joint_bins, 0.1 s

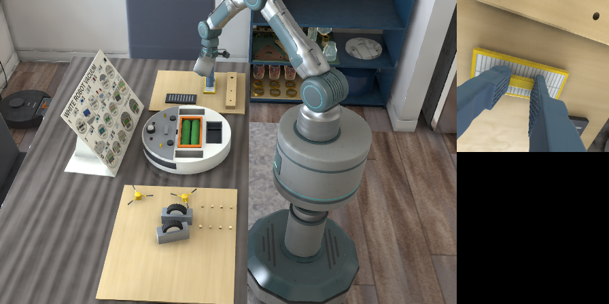R joints 47 50 90 7 47 -50, 426 -411 789, 0 14 -99, 3 99 14, 29. Torso joints 129. Base. Camera 337 1475 2103, 0 -74 -67, -100 -2 2

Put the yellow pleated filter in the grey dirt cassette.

128 128 128 128 128 128 54 128 128 128 128
